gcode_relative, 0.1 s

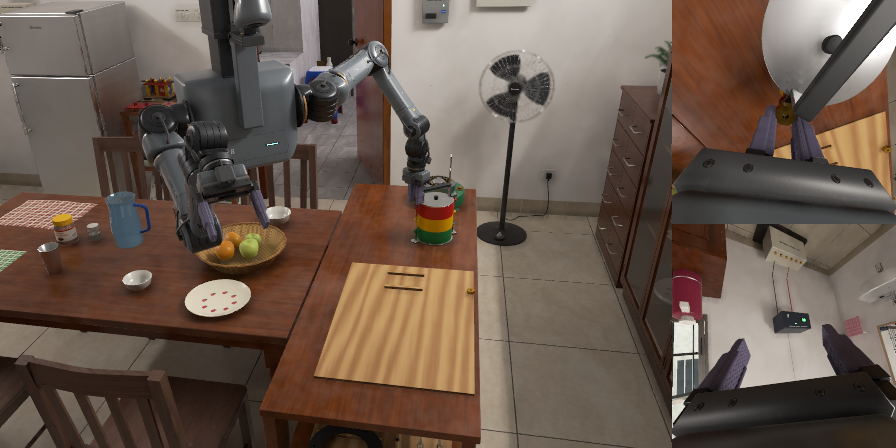R 674 -225 621, 78 0 -62, 0 100 0, 94. L -29 650 187, 1 0 -100, 96 29 1, 23. Base. Camera 1670 -490 1144, -80 38 -46, 44 90 -3

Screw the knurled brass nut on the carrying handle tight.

T2 G91 G1 X-2.0 Y0.2 Z0.0 A0.0 B0.0 C-12.5 S0.0
